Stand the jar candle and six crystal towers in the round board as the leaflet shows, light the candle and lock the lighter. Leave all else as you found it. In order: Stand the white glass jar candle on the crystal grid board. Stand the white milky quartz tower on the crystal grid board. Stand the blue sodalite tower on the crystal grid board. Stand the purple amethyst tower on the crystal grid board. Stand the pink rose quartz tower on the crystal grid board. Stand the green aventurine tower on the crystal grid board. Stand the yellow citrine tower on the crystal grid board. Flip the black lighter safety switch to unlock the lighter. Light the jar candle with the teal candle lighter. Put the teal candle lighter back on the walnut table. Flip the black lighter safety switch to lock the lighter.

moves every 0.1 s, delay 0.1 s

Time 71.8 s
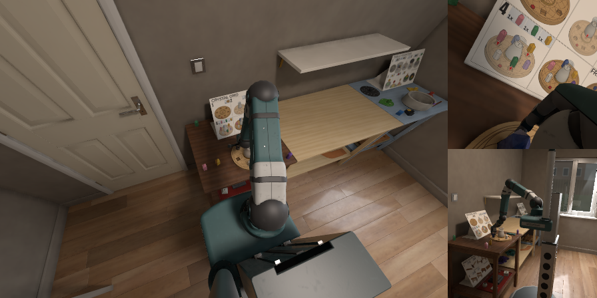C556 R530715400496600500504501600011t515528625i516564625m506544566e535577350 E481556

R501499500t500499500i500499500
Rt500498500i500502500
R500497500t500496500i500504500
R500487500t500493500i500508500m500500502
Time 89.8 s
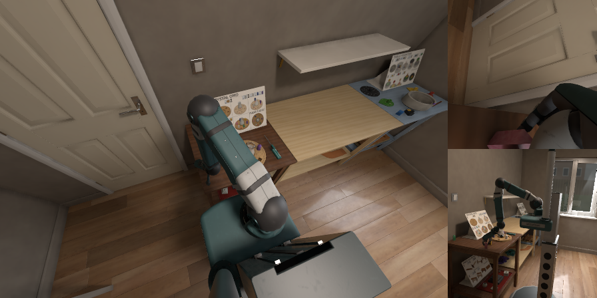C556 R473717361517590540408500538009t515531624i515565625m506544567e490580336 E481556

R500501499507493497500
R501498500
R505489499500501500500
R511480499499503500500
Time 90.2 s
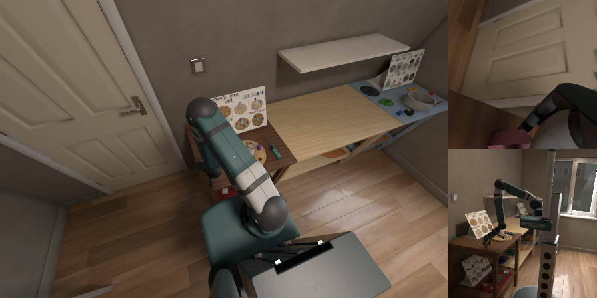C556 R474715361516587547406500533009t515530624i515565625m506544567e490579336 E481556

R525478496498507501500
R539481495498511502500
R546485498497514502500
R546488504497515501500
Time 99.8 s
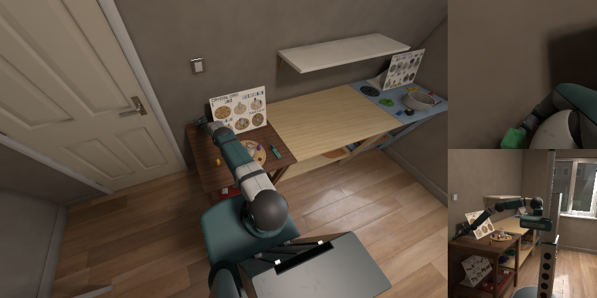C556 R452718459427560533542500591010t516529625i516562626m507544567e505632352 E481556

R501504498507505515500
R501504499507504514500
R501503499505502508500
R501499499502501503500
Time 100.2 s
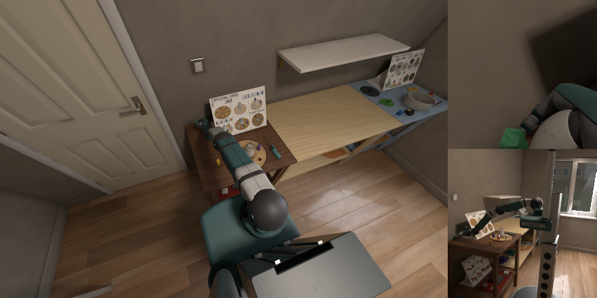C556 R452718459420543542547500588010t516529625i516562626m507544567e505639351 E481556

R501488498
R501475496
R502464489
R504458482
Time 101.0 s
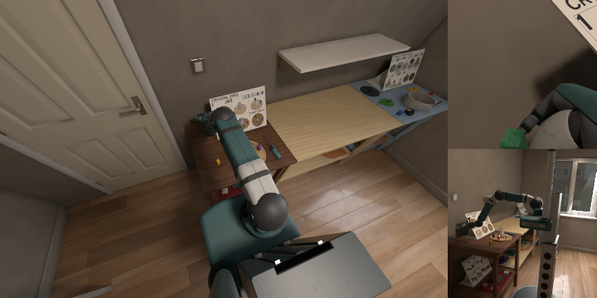C556 R455690447420542542547500588010t516529625i516562626m507544567e505598352 E481556

R516467473499501500500
R526477470499502500500
R533488469500503500500
R537496470500504500500
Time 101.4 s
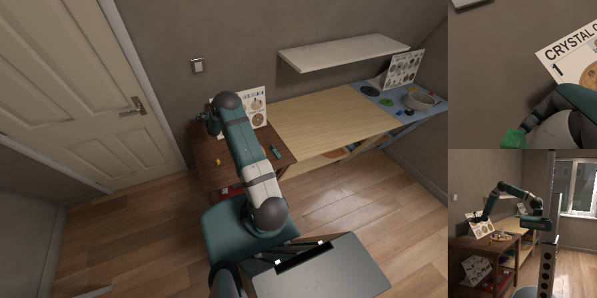C556 R466679435421542545550500587010t516529625i516562626m507544567e509581348 E481556

R538500471500504500500
R537501473500505500500
R534501477500505500500
R528501484500504500500
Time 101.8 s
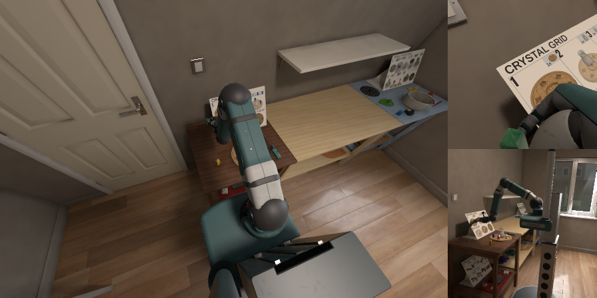C556 R483679423425542550556500583010t516529625i516562626m507544567e515575347 E481556

R516500492
R506501497
hold
hold
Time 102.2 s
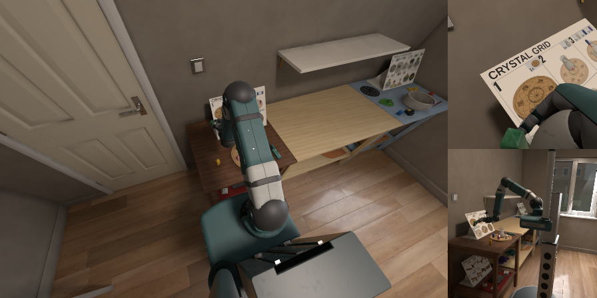C556 R487679421426542552557500582010t516529625i516562626m507544567e517575347 E481556

R500500501500500500500 B500500499
B500500496
B499500490
B498500483
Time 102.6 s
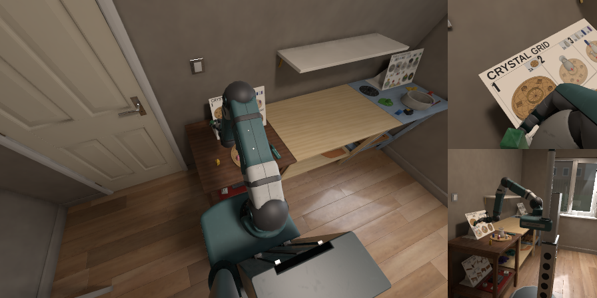C556 R487679421426542552557500582010t516529625i516562626m507544567e517575347 E481556

B498500477
R501499500 B497500470
B497500463
B496500457
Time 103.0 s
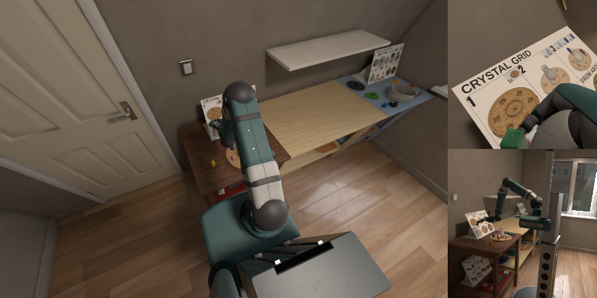C556 R487679421426542552558500582010t516529625i516562626m507544567e517575347 E481556

R501500500 B495500452
B495500447
B494500441
B494500436
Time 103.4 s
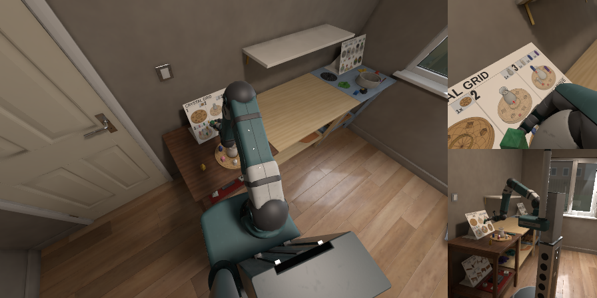C556 R487679421426542552558500582010t516529625i516562626m507544567e517575347 E481556

B493500432
B493500429
R501500500 B493501424
B493501421
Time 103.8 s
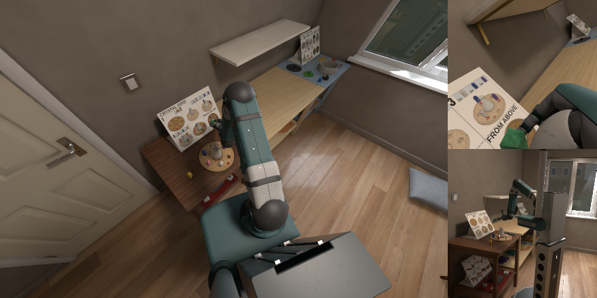C556 R487679421426542552558500582010t516529625i516562626m507544567e517575347 E481556

B492501419
R501499499500500500500 B492501418
R501499499 B492501417
B492501416
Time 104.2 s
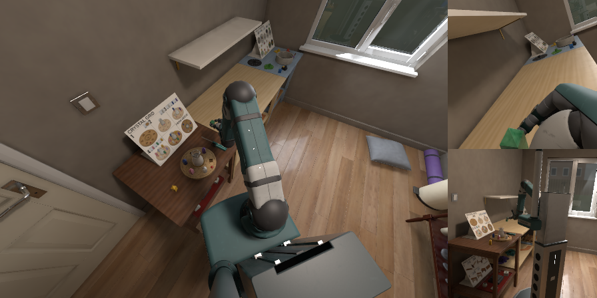C556 R488679421426542552558500582010t516529625i516562626m507544567e517575347 E481556

B491501416
B491501416
B492501417
B493501418
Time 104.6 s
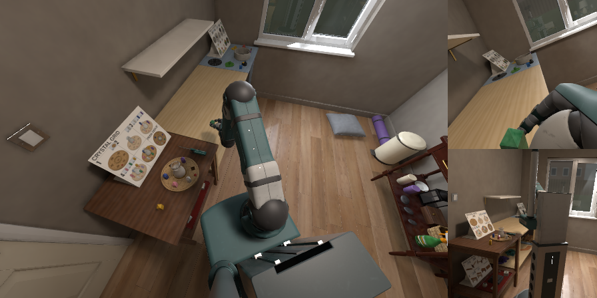C556 R488679421426542552558500582010t516529625i516562626m507544567e517575347 E481556

B493501421
B492501424
B493501428
B493501431
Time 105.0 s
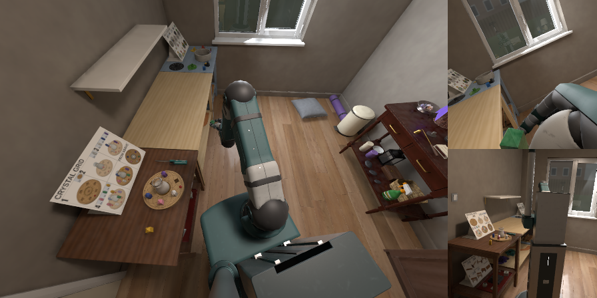C556 R487679421426542552558500582010t516529625i516562626m507544567e517575347 E481556

B494501435
R500500500 B494501439
B495501444
B495500449
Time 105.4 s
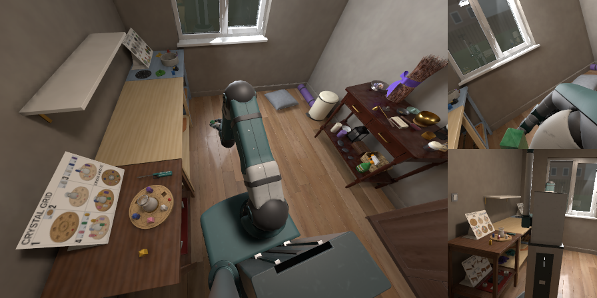C556 R487679421426542552558500582010t516529625i516562626m507544567e517575347 E481556

B496500455
R499499500 B497500460
B497500467
B497500473
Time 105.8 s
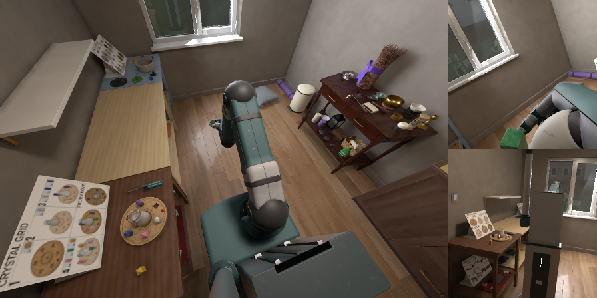C556 R487679421426542552558500582010t516529625i516562626m507544567e517575347 E481556

R500500499 B498500480
B499500487
R499500500 B500500494
B504500498
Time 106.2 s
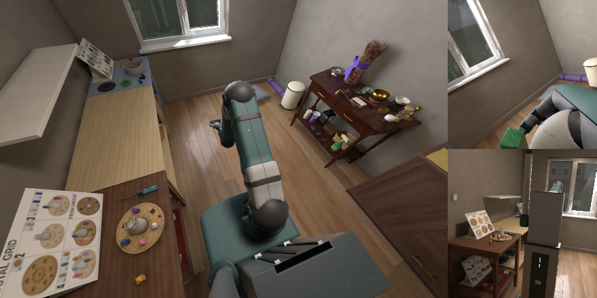C556 R487679421426542552557500582010t516529625i516562626m507544567e517575347 E481556

B512500499
B524500499
B535500497
B544500496
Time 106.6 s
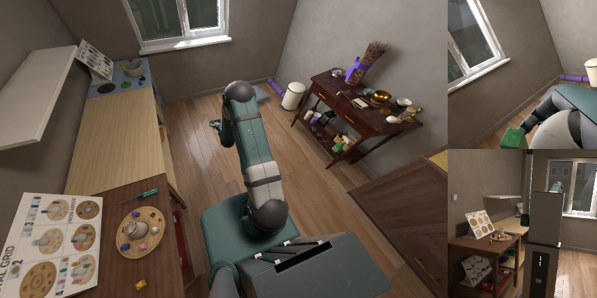C556 R487679421426542552557500582010t516529625i516562626m507544567e517575347 E481556

B552500495
B559500495
B563500495
B566500495
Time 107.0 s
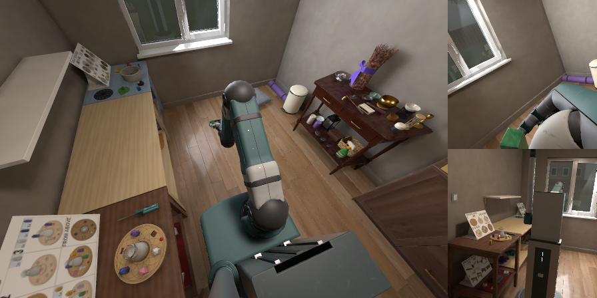C556 R487679421426542552557500582010t516529625i516562626m507544567e517575347 E481556

R500500500500500500500 B566500495
B564500495
B560500496
B554500496
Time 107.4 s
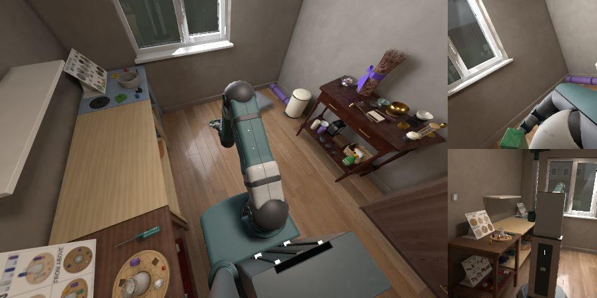C556 R487679421426542552557500582010t516529625i516562626m507544567e517575347 E481556

B546500497
B538500497
B528500498
B517500499
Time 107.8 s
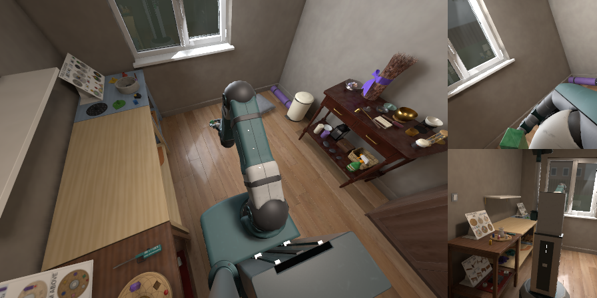C556 R487679421426543552557500582010t516529625i516562626m507544567e517575346 E481556

hold
B500500505
B498500513
B499500521
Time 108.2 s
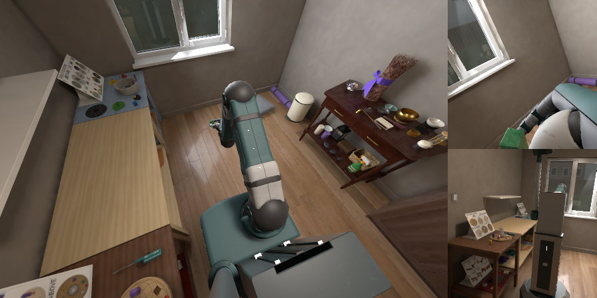C556 R487679421426542552557500582010t516529625i516562626m507544567e517575347 E481556

R499500500 B500500526
B500500532
B499500538
B498500543
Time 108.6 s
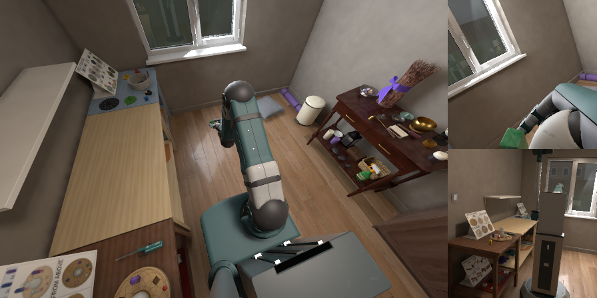C556 R487679421426542552557500582010t516529625i516562626m507544567e517575347 E481556

R499500499 B498500548
B499500554
B499500559
B499500564
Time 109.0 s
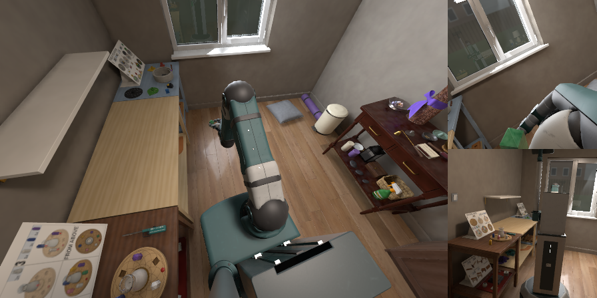C556 R486679421426542552557500582010t516529625i516562626m507544567e517575347 E481556

R500499500500500500500 B498500569
B498500571
B498500575
R500500499 B498500578
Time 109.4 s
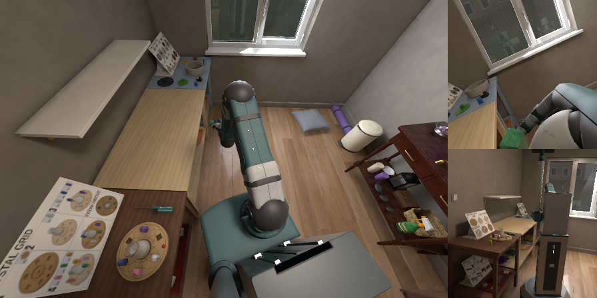C556 R486679421426542552557500582010t516529625i516562626m507544567e516575347 E481556

B498500580
B498500582
B498500583
B498500584
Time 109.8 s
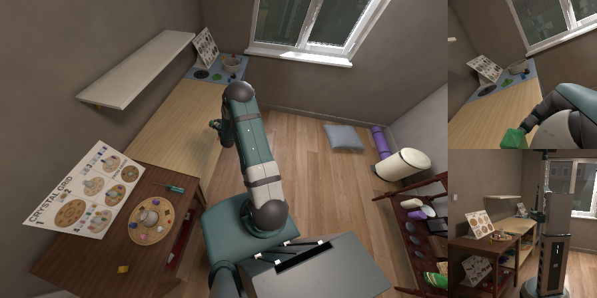C556 R486679421426542552557500582010t516529625i516562626m507544567e517575347 E481556

B498500585
B498500585
B498500584
B498500582
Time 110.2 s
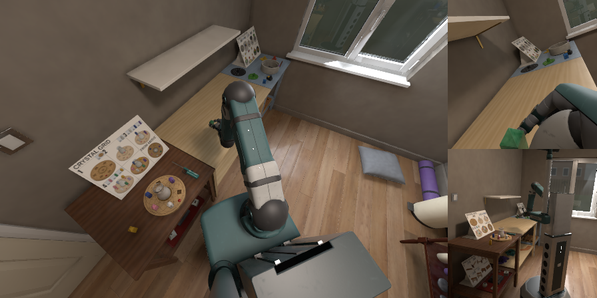C556 R486679421426542552557500582010t516529625i516562626m507544567e517575347 E481556

B498500580
B498500578
B498500575
B498500571
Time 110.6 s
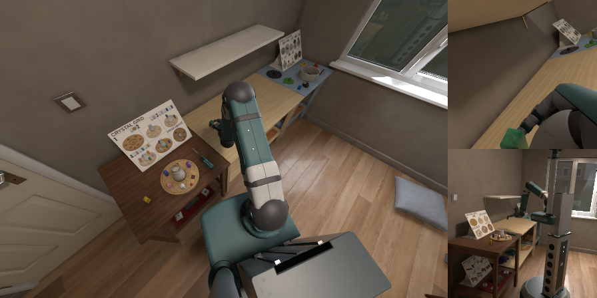C556 R486679421426542552557500582010t516529625i516562626m507544567e517575347 E481556

B498500567
B498500564
B498500559
B499500553
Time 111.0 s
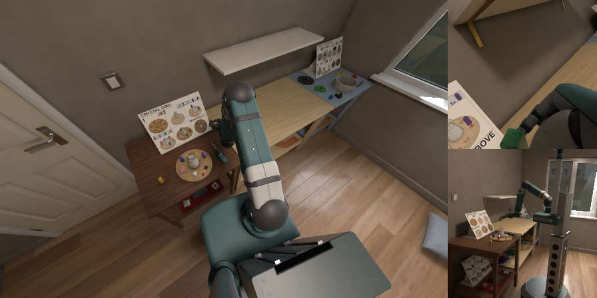C556 R486679421426542552557500582010t516529625i516562626m507544567e517575347 E481556

B499500547
R501500501 B499500542
B499500536
B499500530
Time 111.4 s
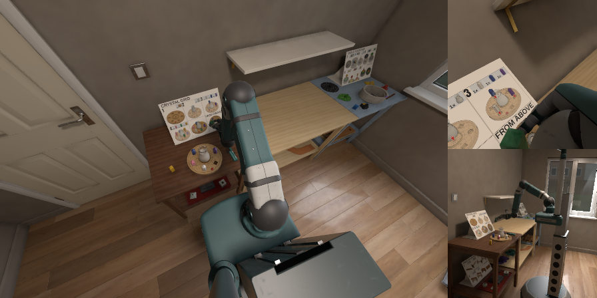C556 R487679421426542552557500582010t516529625i516562626m507544567e517575347 E481556

B499500523
B499500517
R501500500 B500500510
Rt501507498i500495498
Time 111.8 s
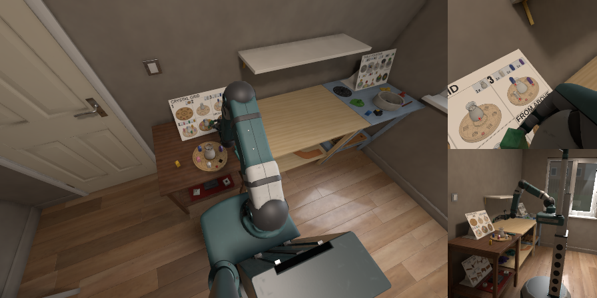C556 R487679421426542552557500582010t516529625i516562626m507544567e517575347 E481556

hold
hold
hold
hold
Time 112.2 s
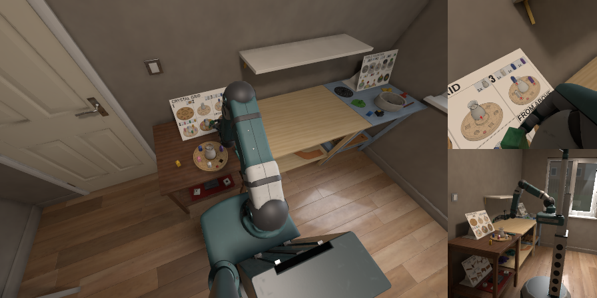C556 R487679421426542552557500582009t516529624i515563625m507544567e517575347 E481556

R501500498
R504499486499500499500
R508499473499500498500
R512499461498499497500
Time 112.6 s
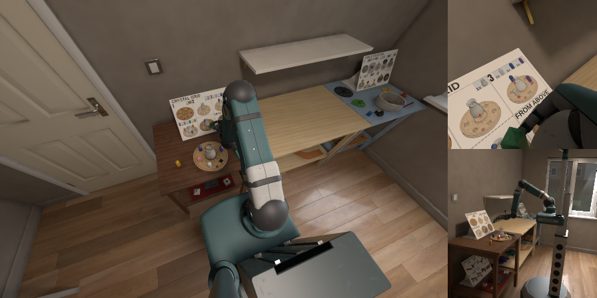C556 R489679415426544551557500582009t516530624i515563625m507544567e517572346 E481556

R514499452497499496500
R515499449498499496500
R514503449498499496500
R512517456497499497500
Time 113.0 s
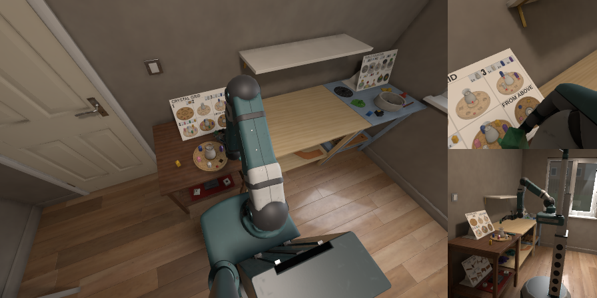C556 R496679394429550549556500583009t516530624i515563625m507544567e519568343 E481556

R510532463498499497500
R508543470498499498500
R507546474
R506544478499499499500
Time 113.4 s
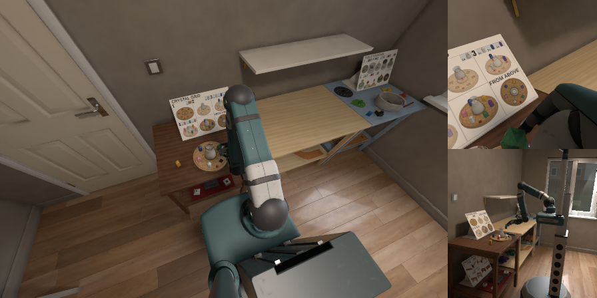C556 R500696379430554547556500583009t516530624i515563625m507544567e517585352 E481556

R505540482499499498500
R503532489
R502524495
R501513498
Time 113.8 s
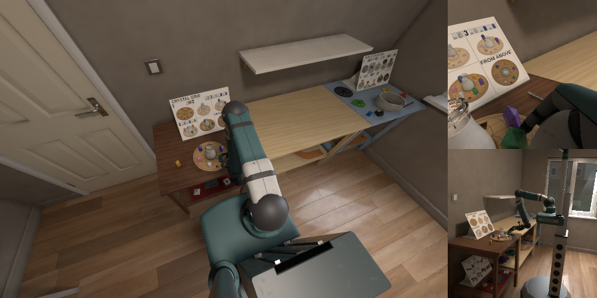C556 R501711374431556546555500584009t516529624i515563625m507544567e515602356 E481556

hold
R500500500
hold
hold
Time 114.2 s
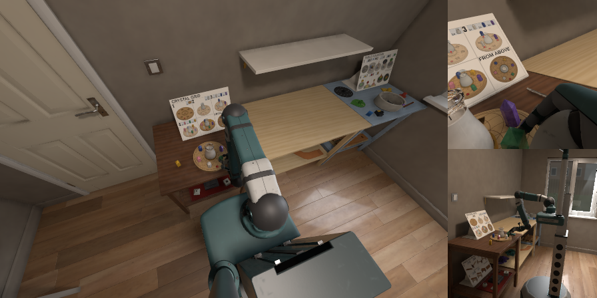C556 R501712374431556546555500584009t516529624i515563625m507544567e515603356 E481556

hold
R501500500500500499500
R500501501500499497500
R500501501500498497500
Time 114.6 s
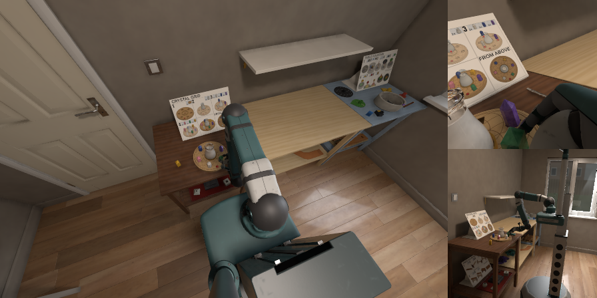C556 R501712374431557545554499584009t516529624i515563625m507544567e516603356 E481556

R500501500
R500502500
R500503500
R500504500500500500500
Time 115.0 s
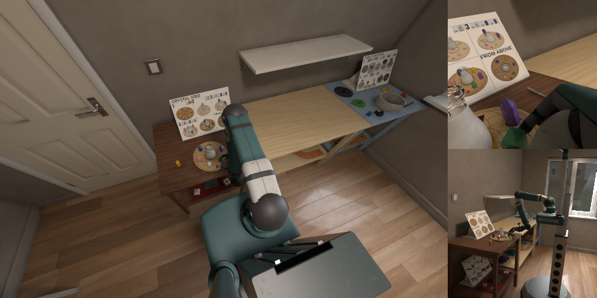C556 R501713374432558545554498584009t516529624i515563625m507544567e515603356 E481556

R500504500
R500504500
R500504500
R501505500t500506499i501493499
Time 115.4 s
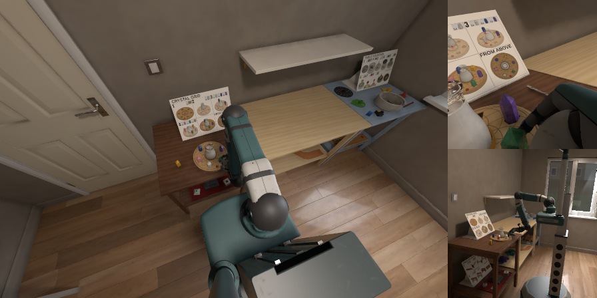C556 R501715374432558545554498584009t516529624i515563625m507544567e515605357 E481556

R501505500
R500503500
R500501500
hold
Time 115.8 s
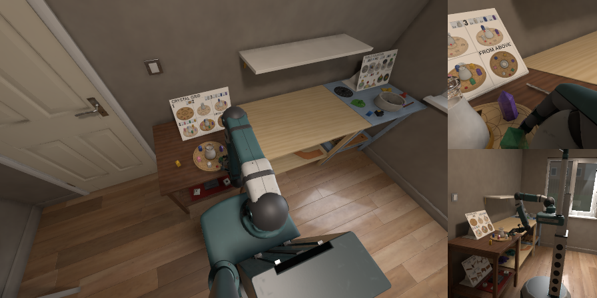C556 R501716374432558545554498584009t516529625i515563626m507544567e515607357 E481556

hold
Rt500503499i501497499
R500500500t499500500i500501500
R501499499t500498500i500502500
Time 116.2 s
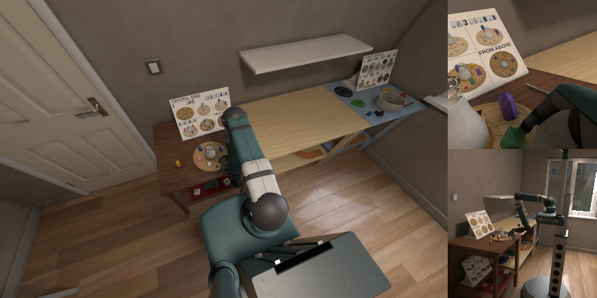C556 R501716374432558545554498584010t516529625i516564626m507544567e515607357 E481556

R502497499t500496500i499504500
R505489497500501500500t500492500i500509500m500500502
R506480493500501499500t500495500i500507500
R498476489500497496500t499497500m500501503
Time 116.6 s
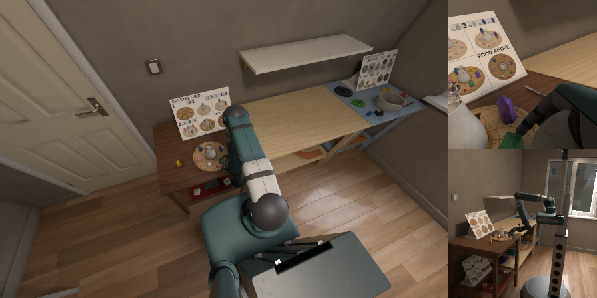C556 R503712373433559545555498584020t516522625i515571626m507544568e517602357 E481556

R486477488499491492500i500500499m500499505
R476482488498488490500
R471487489498486490500m500499504
R470489489498485490500
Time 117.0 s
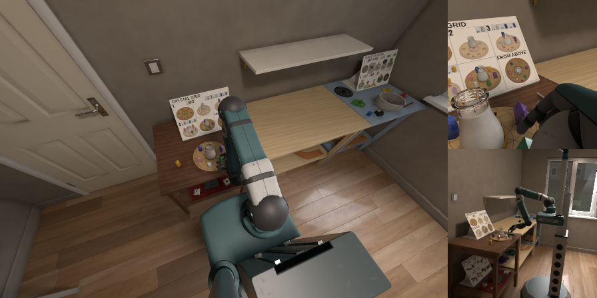C556 R495704367435568533540493592021t515522625i515571625m507543573e510589351 E481556

R469490490498485490500t500501500
R469492492499485490500
R469493495499485490500
R468496499499486490500
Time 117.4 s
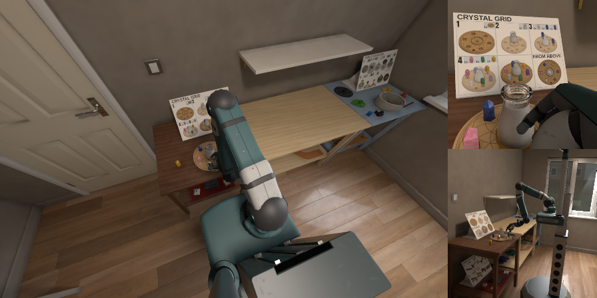C556 R482701363441579518517490598020t515522625i515571625m507543574e502578343 E481556

R467498502499486490500
R467498504500485489500
R466498504500485489500
R466498504500486490500
